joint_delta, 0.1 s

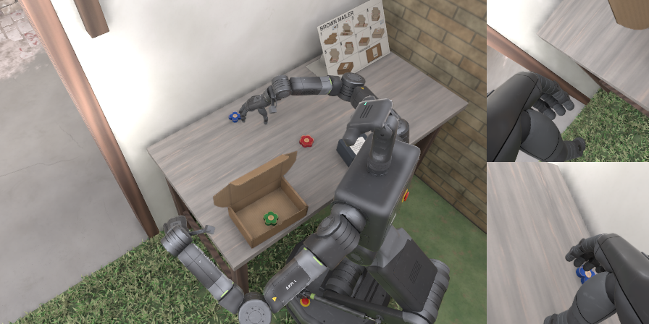R joints 79 43 -65 97 62 -71 28, 583 -169 901, 0 1 -100, 93 37 0, 79, tips 15 -1 125, 21 94 126, 4 94 126, -13 94 122, -27 94 108. L joints 44 65 -15 91 87 -82 -29, 496 419 911, 0 0 -100, -77 64 0, 40, tips 15 -19 124, 21 -74 125, 4 -74 126, -12 -75 121, -28 -77 109. Torso joints 217. Base. Camera -24 768 2153, 34 -47 -81, -83 -55 -3

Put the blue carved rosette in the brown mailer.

R509451482392438509553501t500501500i500499500m500500500r500500500l500502499 L499500500499500501499501t500501500i500500500m500500500r500501500l500499500
